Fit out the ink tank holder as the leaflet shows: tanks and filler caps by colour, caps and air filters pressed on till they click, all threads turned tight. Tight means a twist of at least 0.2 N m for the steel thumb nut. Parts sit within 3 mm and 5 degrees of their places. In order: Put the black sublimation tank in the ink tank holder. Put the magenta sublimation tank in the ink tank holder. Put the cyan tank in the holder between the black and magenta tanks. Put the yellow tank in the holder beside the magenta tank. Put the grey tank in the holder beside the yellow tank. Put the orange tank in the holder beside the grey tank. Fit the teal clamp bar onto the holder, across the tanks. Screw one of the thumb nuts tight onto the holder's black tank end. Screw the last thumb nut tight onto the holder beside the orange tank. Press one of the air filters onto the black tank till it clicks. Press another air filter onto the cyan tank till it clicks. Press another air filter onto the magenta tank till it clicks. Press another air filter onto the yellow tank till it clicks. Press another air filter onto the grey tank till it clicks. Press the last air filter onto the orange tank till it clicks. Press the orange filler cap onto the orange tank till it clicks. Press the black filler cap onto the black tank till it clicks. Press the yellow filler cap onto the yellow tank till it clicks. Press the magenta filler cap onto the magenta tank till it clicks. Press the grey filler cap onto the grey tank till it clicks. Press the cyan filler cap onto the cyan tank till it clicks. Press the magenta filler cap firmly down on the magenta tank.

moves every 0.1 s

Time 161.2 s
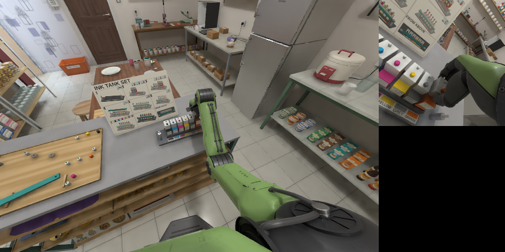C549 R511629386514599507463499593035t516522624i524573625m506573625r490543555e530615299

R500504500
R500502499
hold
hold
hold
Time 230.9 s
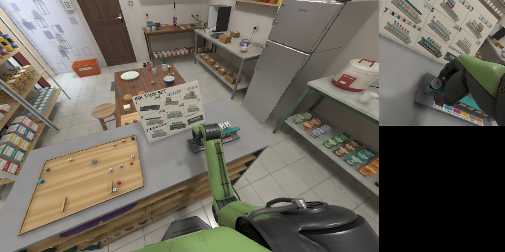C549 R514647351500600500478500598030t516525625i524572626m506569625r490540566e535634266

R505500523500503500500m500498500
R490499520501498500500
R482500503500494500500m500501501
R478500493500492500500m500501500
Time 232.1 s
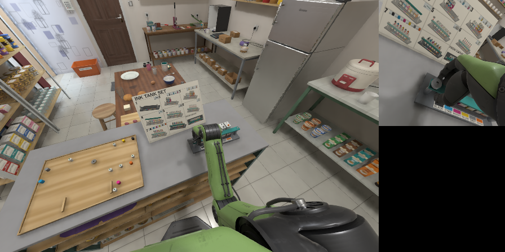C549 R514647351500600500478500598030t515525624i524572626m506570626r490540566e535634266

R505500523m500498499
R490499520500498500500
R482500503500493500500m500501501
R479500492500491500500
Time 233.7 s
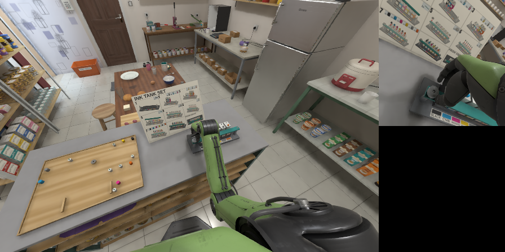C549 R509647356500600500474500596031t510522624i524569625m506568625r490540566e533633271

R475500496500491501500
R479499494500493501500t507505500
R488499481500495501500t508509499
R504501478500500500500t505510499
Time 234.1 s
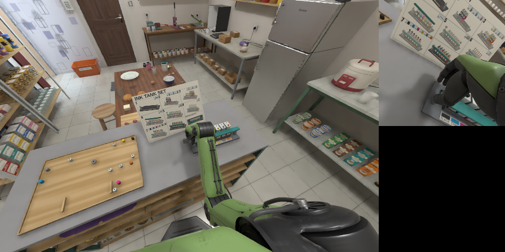C549 R504647350499600500465500594029t516525624i524568625m506569625r490540566e528633267

R519500490500506500500t500502500
R528500503500510500500t498499500
R531501507500512499500
R523501512500509499500m500494499
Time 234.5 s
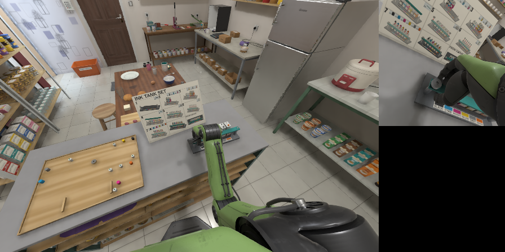C549 R514647351500600500478500598030t515525624i524572626m506569625r490540566e535635266

R505500523m500498500
R489499521500498500500
R482500503500494500500m500501500
R485500491500494500500
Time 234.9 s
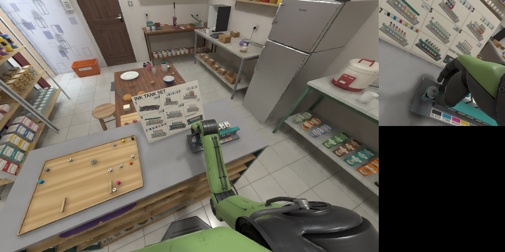C549 R510647356500600500474500597030t511523624i524569625m506568625r490540566e533633271

R491499491500496500500m500501500
Rt506503500
hold
Rt506504500
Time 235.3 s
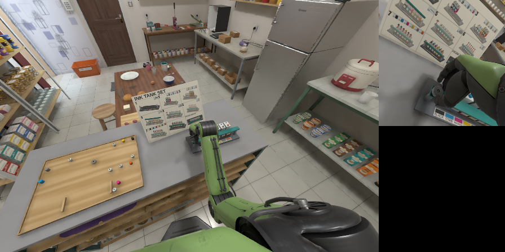C549 R508647355500600500472500596032t513521625i524568625m506569625r490540566e531633270

R498500501t506505500
R489500504500497501500t506506500
R482500505500495501500t505507499
R495500500500500501500t504510499
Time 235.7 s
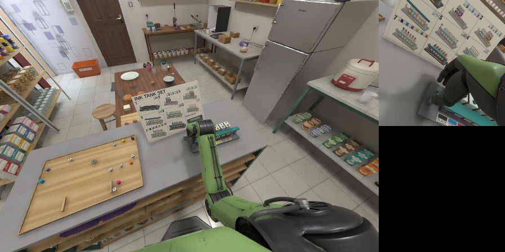C549 R504647356499600499468500595031t519522625i524568625m506569625r490540566e528632271

R514500493500507501500t501511498
R518500491500507501500t498506499
R511499495t494503499
Rt493502499
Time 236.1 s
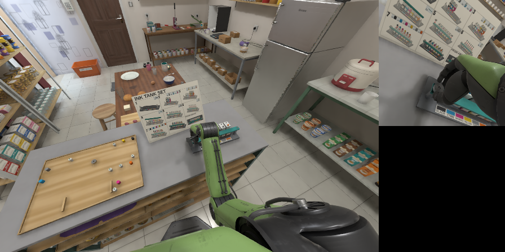C549 R509647353498600500475500597025t518529624i524568625m506569625r490540566e531634269

Rt494501500
Rt496500500
Rt497500500
R494500495500497500500t498500500
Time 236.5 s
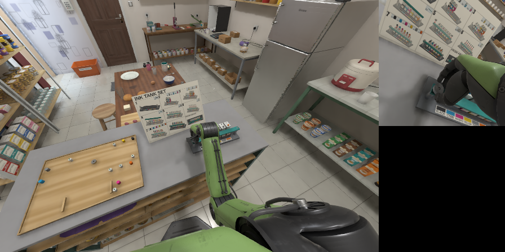C549 R509647353498600500475500597026t514528624i524568625m506569625r490540566e532634268

R482501487500490499500t499499500
R486502487t501498500
R505501497500501499500t502498500
R523500505500509499500t502498500
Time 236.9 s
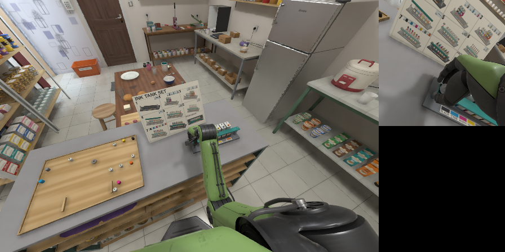C549 R506647350500600500468500595029t514526624i524568625m507572626r490540566e530634266

R531500507500512500500m499497499
R523501512500509500500m499495499
R505500523
R489499521500498500500m501500500
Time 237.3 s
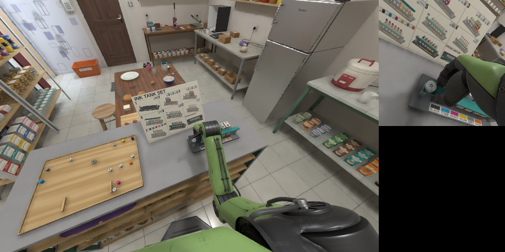C549 R512647357500600500479500598028t515525624i524569625m506568625r490540566e535633271

R481500503500493500500m500501500
R479500492501491500500
R476500496501491501500
R478499494500493501500t509506500
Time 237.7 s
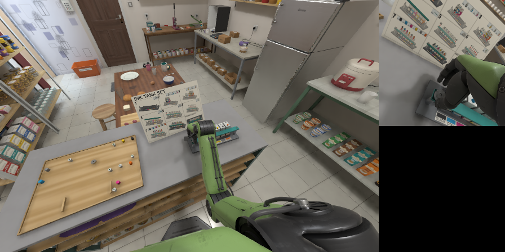C548 R504648356500600500467500594038t511516625i524568625m506568625r490540566e528633271

R488500481500495501500t510511500
R504501479500500500500t505511499
R520500491500506500500t500502500
R528499503500510500500t498499500
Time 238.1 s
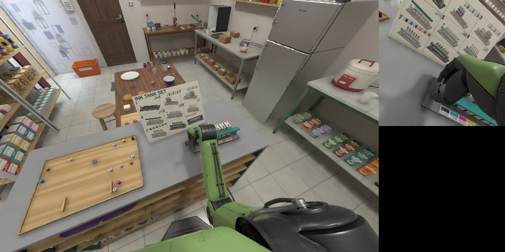C549 R507647351500600500470499595028t517527624i524568625m506573626r490540566e529634266

R531500506500512499500t497497500
R521501512500509499500
R505500523
R489499521500498500500
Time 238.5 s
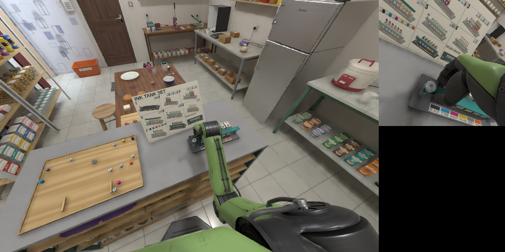C549 R513647357500600500479500598029t515525624i524569625m506568625r490540566e535634270

R482500503500494500500
R478500492500492500500
R475499496500491501500t505502500
R478499494500492501500t509505500
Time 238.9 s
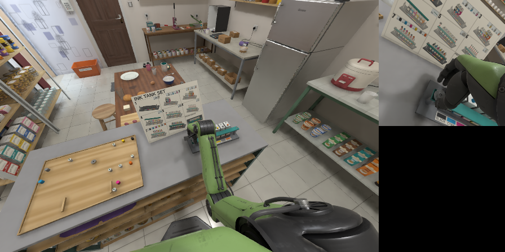C548 R504647356499600500467500595038t511515625i524568625m506568625r490540566e528633271

R488500481500495501500t510511500
R504501478500500500500t505511499
R519500490500506500500t500502500
R528499503500510499500t498499500
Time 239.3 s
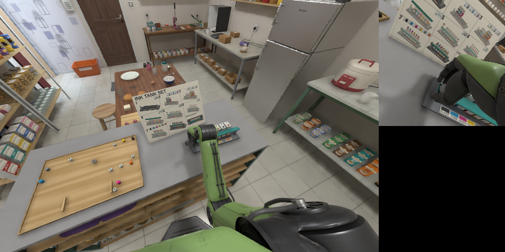C549 R507647350499600500470500595029t517527624i524568625m507573626r490540566e529634266

R531500507500512499500
R522501513500509499500m500495499
R505501523500503500500t499499500m500499500
R489499520500498500500
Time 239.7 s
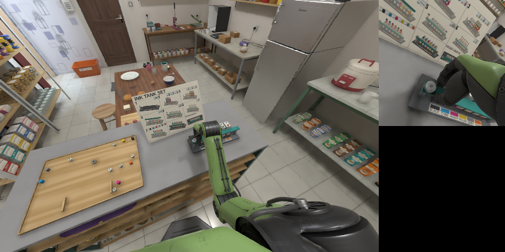C549 R513647357500600500479500598028t516525624i524569625m506568625r490540566e535633270

R482499503500494500500
R479500493500492500500
R475500496500491501500
R477499493500492501500t509505500
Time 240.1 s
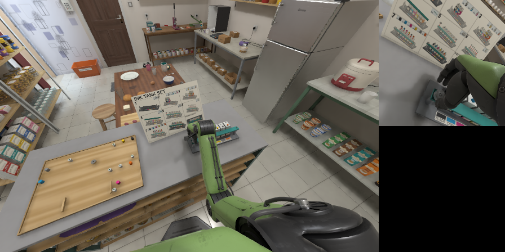C549 R505648356500600500469500595037t508516624i524568625m506568625r490540566e528633271

R487499481500495501500t510511500
R504501479500500500500t506511499
R519501490500506500500t500502500
R528500502500510500500t498499500
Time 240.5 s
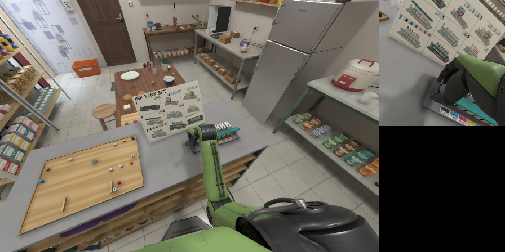C549 R507647350499600500470500595029t517527624i524568625m507573626r490540566e529634266

R531500507500512499500
R522500513500509499500m500495499
R504500523500503500500m500499500
R489499520500498500500
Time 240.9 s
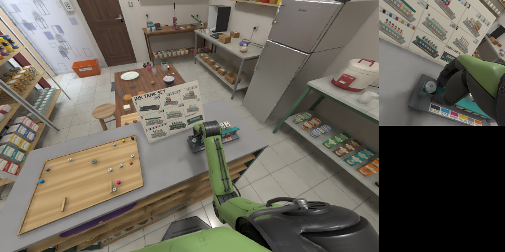C549 R513647356500600500479500598027t516525624i524569625m507567625r490540566e535634270

R482500503500494500500
R479500493500492500500m500501500
R475500496500491501500
R476500502500493501500t511503501
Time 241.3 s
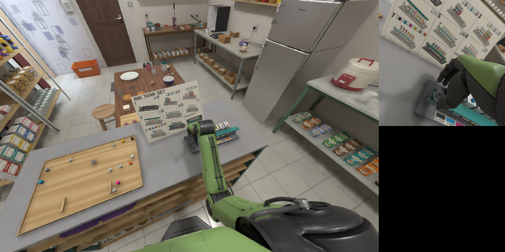C549 R504648356500600500467500594039t503514624i524568625m506569625r490540566e528633271

Rt515509500
Rt515516499
R499500502t506513498
Rt500503500
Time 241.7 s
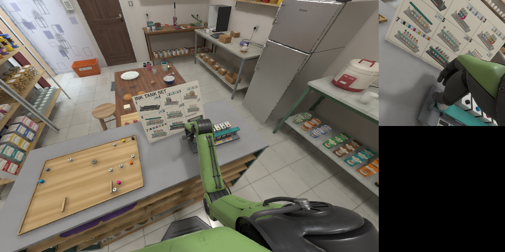C549 R502648357499600500466500594025t520529624i524568625m506569625r490540566e527632271

Rt496498500
R500500499t495496501
R499500499
hold
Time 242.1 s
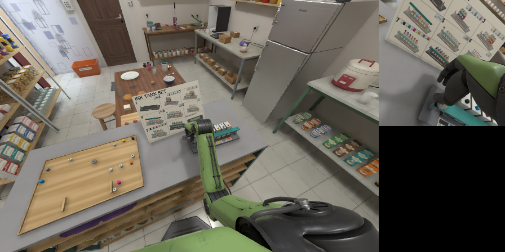C549 R503647357499600500466500594028t516526624i524568625m506569625r490540566e527632271

Rt498498500
hold
hold
R512500493500505501500t497497500
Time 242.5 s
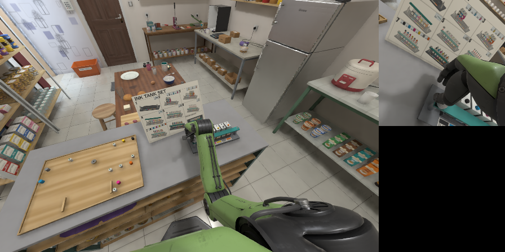C549 R503647356499600500467500594027t517527624i524568625m506569625r490540566e527632271

R523499487499510501500t497497500
R520499489499507501500t493494501
Rt488490502
R504501500500500500500
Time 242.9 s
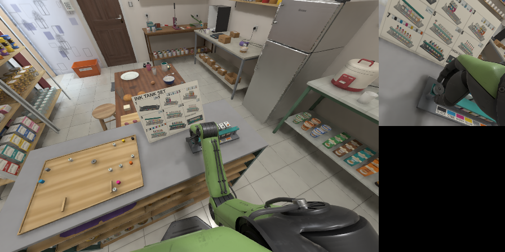C549 R508647353498600500475500597031t513523625i524568625m506569625r490540566e531634269

Rt501500500
R498500500t503502500
hold
R500499500
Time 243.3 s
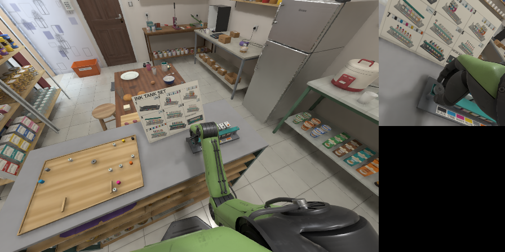C549 R509647353498600499475500597030t515524625i524568625m506569625r490540566e532634268

R499500501
hold
hold
hold
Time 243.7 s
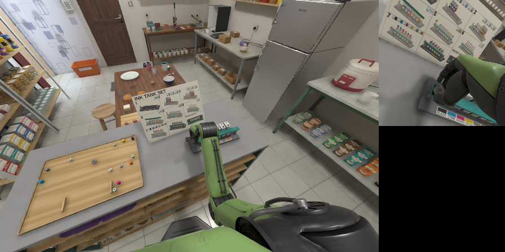C549 R508647353498600499475500597029t515524625i524568625m506569625r490540566e531634268

hold
R499501498503489493500
R497502497507478487500
R497503497509473484500
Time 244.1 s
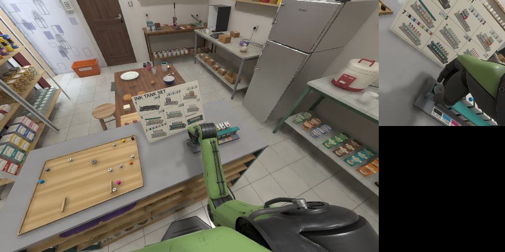C549 R508648353507600504460499592029t515524625i524568625m506569625r490540566e530634267

R497502497508475484500
R499501499505484490500
R500501500
hold
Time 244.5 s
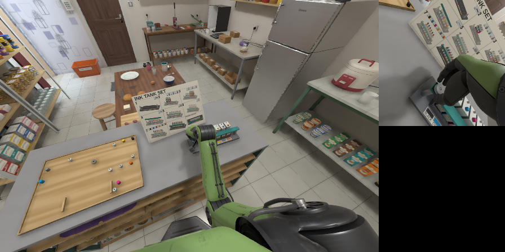C549 R508648353519597515439500579029t515524625i524568625m506569625r490540566e528634265

hold
R500499500500500500500
hold
R500500500
hold
R499500499t500506500i500495500m500495500
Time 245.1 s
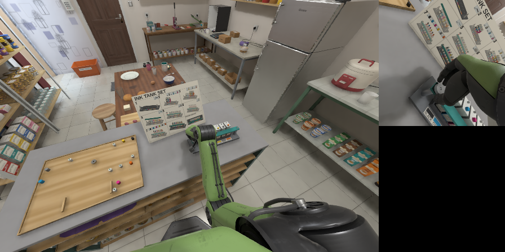C549 R508648353519597515439500579029t515525625i524568625m506569625r490540566e528634265

hold
Rt500506500i500495500m500495500
Rt500501499i500495500m500495500
Ri500494500m500495500
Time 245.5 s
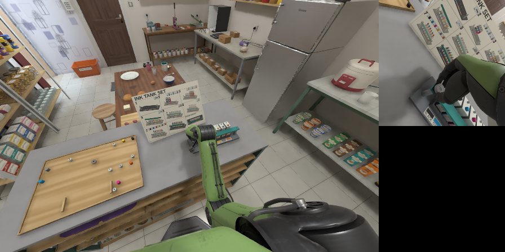C549 R508648353519597516439499579021t515527625i524563626m506563626r490540566e528634265

Rt500504499i500499500m500499500
R500501500t502521494i499493497m500494496r500501498
Rt504536486i497486494m499487493r500500497
Rt506545478i496479491m499481490r500500497
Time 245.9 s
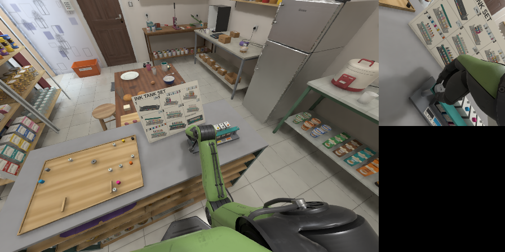C549 R508648353519597515439499579018t514529624i524563626m506561625r490540564e528634265

Rr500500497
R500500501498504502500t507542479i497477491r500500497
R500500501495511506500r500500497
R500500502493516509500r500500497
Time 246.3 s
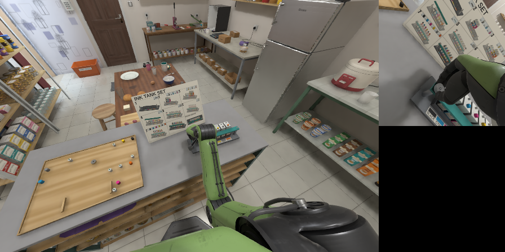C549 R508648353514598510448499585017t514530624i523562626m509561625r490540560e528634266

R500500501493518511500
R501500501495519511500t508542478i498480491r500501497
R501500501495519511500
R501500501497515509500t512542478m496481490
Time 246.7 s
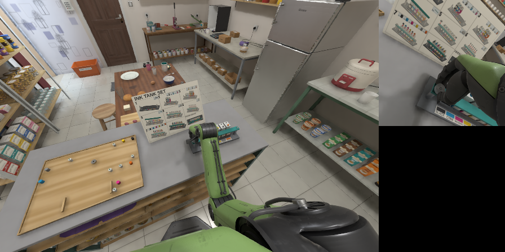C549 R508648353500600500471500596014t509531624i526559625m510562625r490541557e531634268

Rm495480490r500501499
hold
Rt515541479r500501499
Ri494479490m505492496r500501499
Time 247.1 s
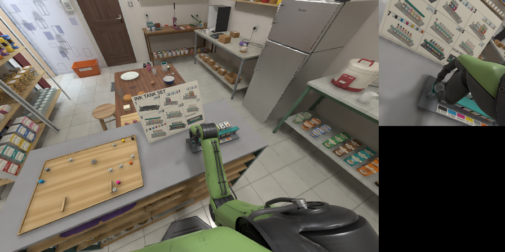C549 R508648353498600500475500597010t510533623i527561625m501554622r490542556e531634268

R498499502499504503500
R498499502498512508500
R498499502499517511500t514539479i492478490m501488494
R498500501499519513500
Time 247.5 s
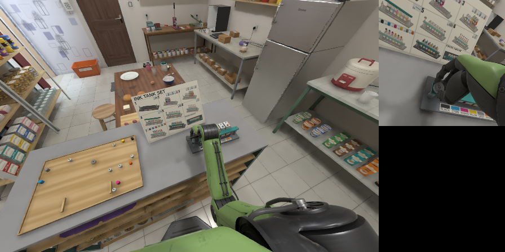C549 R509648353487599499492500600009t511534623i530560625m506557623r490543556e532634267

R498500501500519513500i490478489
R498500501501518514500
R497500501501514511500t517539479i488478489
R496500501501508506500
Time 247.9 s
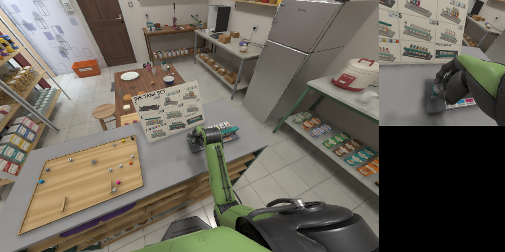C548 R509648353471596504514500599007t508535622i527558623m505558624r490543556e535636263

R496501502t520538479
Rt511536481i495484493m501484490
hold
Rt506519493i498491497m501491495
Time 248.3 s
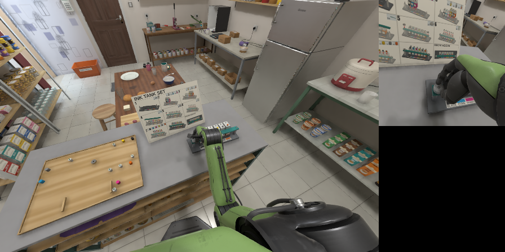C548 R509647353470595505515500599004t505540621i526560624m505559625r490543556e535636263

Rt503497501i499500500m499500500
Rt503495502i499502500m499501500
Rt504495501i500504500m499504500
R497503502t504496501i500506501m500505501
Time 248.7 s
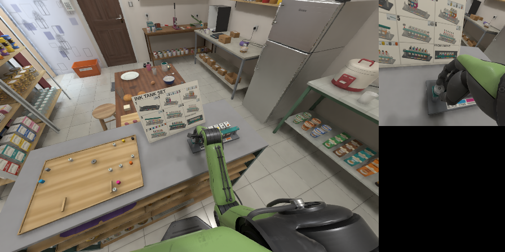C549 R509647353470595505515500599012t505532622i525560623m503559624r490543556e535636263

Rt506491501i501512502m500510501r500499503
Rt509490502i500513502m502512502r500499505
R499502501t510491501i499507501m502513502r500499506
Rt506497501i499500500m503512502r500499506
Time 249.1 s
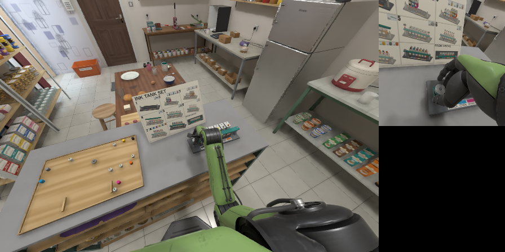C549 R509648353470595505515500599033t515522624i524573625m505568624r490542561e536636263

Rt501501500i499497500m503510502r500499505
R499502500500494496500
R498500498500484488500m500498500r500499502
R497499499501476482500m499494499
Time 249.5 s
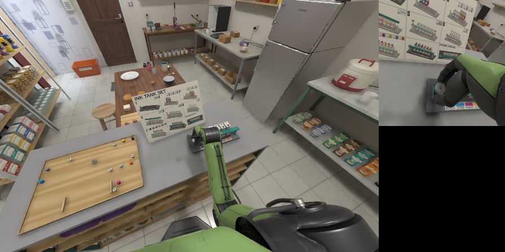C549 R509648352481598501500499600034t515524624i524570625m507575626r490540566e535635264

R496499501501473481500
R495500502502473482500
R495500500505473483500
R496500498507472483500
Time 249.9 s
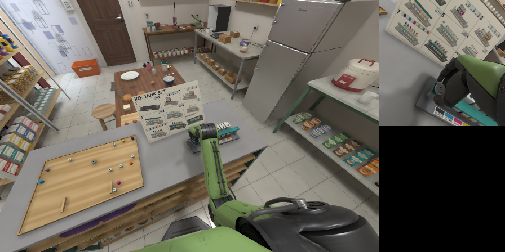C549 R508648353506600504461499592031t515524624i524570625m507570625r490540566e531634267

R497500497508472483500
R497500498507479487500
R498500499504490494500
R499500500501497498500
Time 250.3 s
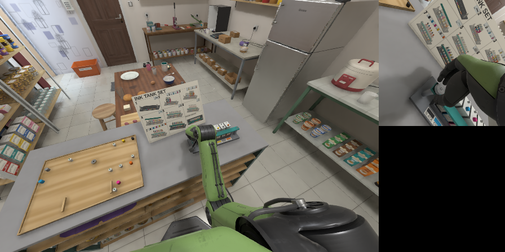C549 R508648353519597515439500580031t515524624i524570625m507570625r490540566e528634265

hold
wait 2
R500500500t500503500i500496500m500496500
Ri500495500
Rt500503500i500495500m500496500
